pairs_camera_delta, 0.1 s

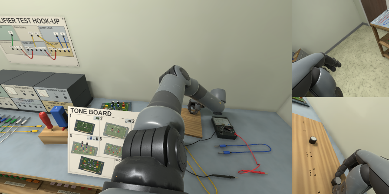R 314 96 861, -3 79 61, -44 -56 71, 8, tips 16 29 124, 25 62 125, 6 44 75, -13 40 67. L -531 338 -87, 0 81 58, 99 7 -10, 96, tips 17 13 122, 29 -106 123, 6 -107 125, -18 -107 121. Base. Head -83 35. Camera 608, 0 -81 -58

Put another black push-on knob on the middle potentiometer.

R: position x=+0 y=+1 z=+1 rotation rx=+0.1 ry=+0.0 rz=+0.0 grip=-8 thumb thumb_x=+1 thumb_y=+4 thumb_z=-2 index index_x=+0 index_y=-3 index_z=-1 middle middle_x=+0 middle_y=+0 middle_z=-1 ring ring_x=+0 ring_y=+0 ring_z=-1 | L: position x=+0 y=-1 z=+0 | base forward=+0 left=+0 turn_left=+0.0 | head pan=+0.1 tilt=+0.0
